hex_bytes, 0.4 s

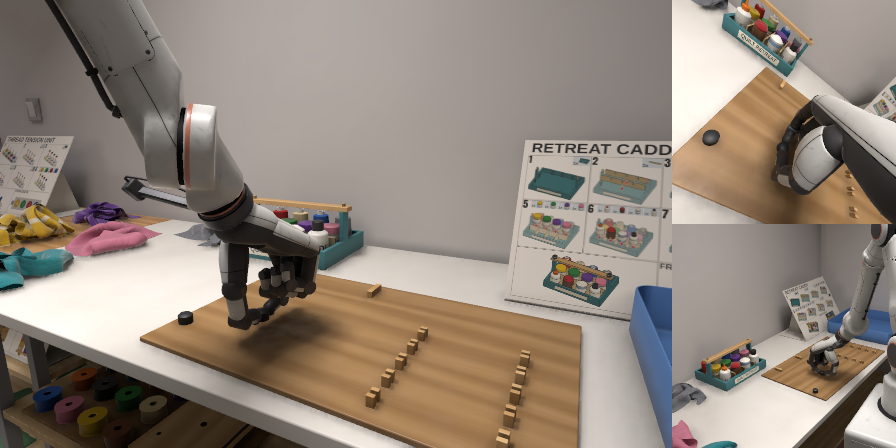R -106 277 564, 0 100 0, 51 0 86, 4, tips 25 47 154, 26 84 156, 9 61 94, -14 58 84, -30 58 76. Base. Camera 298, 0 23 97, 100 1 0

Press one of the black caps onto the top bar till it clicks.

897AEB59080D80B7E8FFF80080080080080080080080F7E08028087E07F980E7DA800800800
